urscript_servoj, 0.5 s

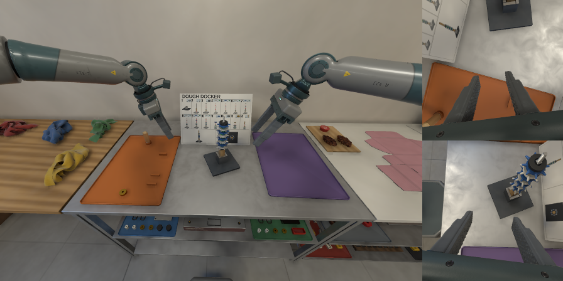R joints 111 49 -98 110 -65 69 -24, 571 -158 257, 6 42 -91, 99 -12 0, 74. L joints 123 39 -125 99 -62 60 -20, 644 200 211, 10 -23 -97, -92 -40 0, 48. Torso joints 702. Base. Head 1 40. Camera 141 1 588, 77 2 -64, 2 -100 0
servoj([1.9328, 0.8559, -1.7165, 1.9201, -1.1363, 1.2061, -0.4244]) # right
rq_move(108) # right
servoj([2.1472, 0.6801, -2.1899, 1.7289, -1.0736, 1.0460, -0.3465]) # left
rq_move(159) # left
set_torso([0.702])
set_base([0.000, 0.000, 0.0000])
set_head([0.0249, 0.6916])

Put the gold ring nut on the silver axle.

servoj([1.9317, 0.8553, -1.7176, 1.9205, -1.1384, 1.2050, -0.4240]) # right
servoj([2.0809, 0.9822, -2.1798, 1.9992, -1.4180, 1.1966, 0.2789]) # left
set_torso([0.704])
set_base([0.000, 0.000, -0.0002])
set_head([0.0275, 0.6927])
